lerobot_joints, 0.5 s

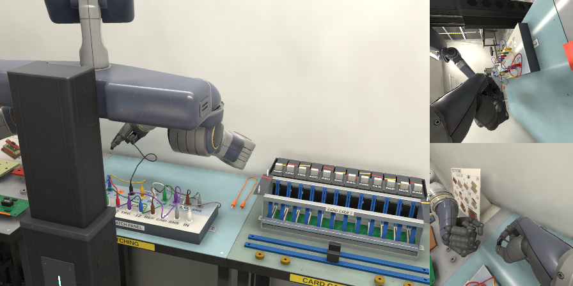R joints 1 61 -71 73 68 -47 53, 464 230 154, -41 60 -68, 88 45 -13, 0, tips 14 38 123, 17 57 125, 7 45 63, -10 43 56, -22 42 51. L joints 74 66 -81 73 124 -98 -157, 446 287 144, 48 -61 -63, 78 62 0, 5, tips 17 -33 106, 18 -62 108, 6 -43 74, -10 -40 66, -21 -39 59. Torso joints 560. Base. Camera -829 -551 787, 88 28 -39, 31 -95 1
{"right_j1.pos": 1.1, "right_j2.pos": 61.5, "right_j3.pos": -71.3, "right_j4.pos": 73.0, "right_j5.pos": 68.0, "right_j6.pos": -46.8, "right_j7.pos": 53.0, "right_grip.pos": 0, "right_thumb_x.pos": 13.9, "right_thumb_y.pos": 37.5, "right_thumb_z.pos": 122.9, "right_index_x.pos": 17.2, "right_index_y.pos": 57.0, "right_index_z.pos": 125.0, "right_middle_x.pos": 6.6, "right_middle_y.pos": 45.3, "right_middle_z.pos": 62.8, "right_ring_x.pos": -10.5, "right_ring_y.pos": 42.6, "right_ring_z.pos": 55.8, "right_little_x.pos": -22.0, "right_little_y.pos": 41.6, "right_little_z.pos": 50.8, "left_j1.pos": 73.8, "left_j2.pos": 66.0, "left_j3.pos": -81.2, "left_j4.pos": 73.2, "left_j5.pos": 124.1, "left_j6.pos": -97.5, "left_j7.pos": -157.3, "left_grip.pos": 5, "left_thumb_x.pos": 17.5, "left_thumb_y.pos": -32.6, "left_thumb_z.pos": 105.9, "left_index_x.pos": 18.4, "left_index_y.pos": -61.6, "left_index_z.pos": 107.6, "left_middle_x.pos": 6.4, "left_middle_y.pos": -43.3, "left_middle_z.pos": 73.8, "left_ring_x.pos": -10.0, "left_ring_y.pos": -40.3, "left_ring_z.pos": 65.8, "left_little_x.pos": -21.1, "left_little_y.pos": -39.5, "left_little_z.pos": 59.2, "t1.pos": 559.9, "forward.pos": 0.0, "left.pos": 0.0, "turn_left.pos": 0.0}

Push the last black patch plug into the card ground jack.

{"right_j1.pos": 19.6, "right_j2.pos": 61.1, "right_j3.pos": -78.3, "right_j4.pos": 99.9, "right_j5.pos": 63.0, "right_j6.pos": -57.5, "right_j7.pos": 56.0, "right_grip.pos": 0, "right_thumb_x.pos": 18.0, "right_thumb_y.pos": 63.5, "right_thumb_z.pos": 111.0, "right_index_x.pos": 21.0, "right_index_y.pos": 30.1, "right_index_z.pos": 111.0, "right_middle_x.pos": 6.6, "right_middle_y.pos": 45.4, "right_middle_z.pos": 62.8, "right_ring_x.pos": -10.7, "right_ring_y.pos": 42.8, "right_ring_z.pos": 55.5, "right_little_x.pos": -21.3, "right_little_y.pos": 40.8, "right_little_z.pos": 51.5, "left_j1.pos": 71.9, "left_j2.pos": 69.3, "left_j3.pos": -85.2, "left_j4.pos": 85.5, "left_j5.pos": 119.0, "left_j6.pos": -83.4, "left_j7.pos": -131.3, "left_grip.pos": 5, "left_thumb_x.pos": 17.4, "left_thumb_y.pos": -32.5, "left_thumb_z.pos": 105.9, "left_index_x.pos": 18.5, "left_index_y.pos": -60.9, "left_index_z.pos": 107.5, "left_middle_x.pos": 6.4, "left_middle_y.pos": -43.3, "left_middle_z.pos": 74.0, "left_ring_x.pos": -10.1, "left_ring_y.pos": -40.4, "left_ring_z.pos": 65.7, "left_little_x.pos": -21.6, "left_little_y.pos": -39.4, "left_little_z.pos": 58.6, "t1.pos": 558.9, "forward.pos": 0.0, "left.pos": 0.0, "turn_left.pos": 0.0}
